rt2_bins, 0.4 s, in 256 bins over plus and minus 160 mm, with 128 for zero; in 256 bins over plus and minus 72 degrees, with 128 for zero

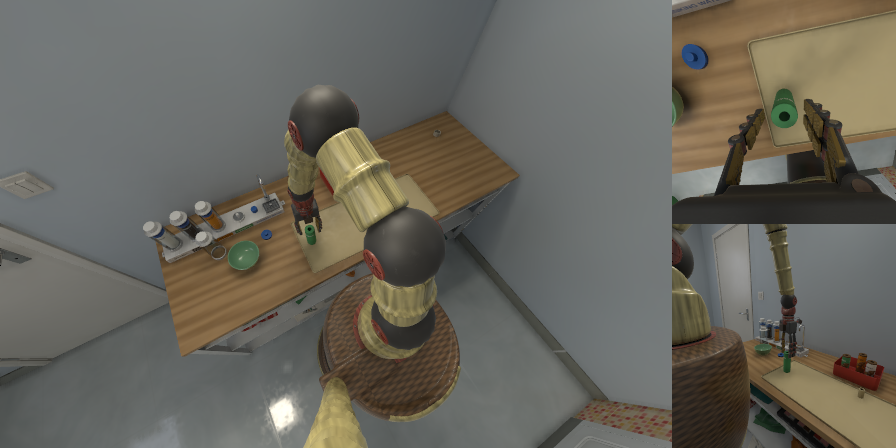R 506 28 128, 0 0 -100, -17 -99 0, 64. Base. Camera 35 161 1055, 41 -23 -88, -48 -88 0

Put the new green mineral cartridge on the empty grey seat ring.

0 127 128 112 128 128 128 131 128 128 128
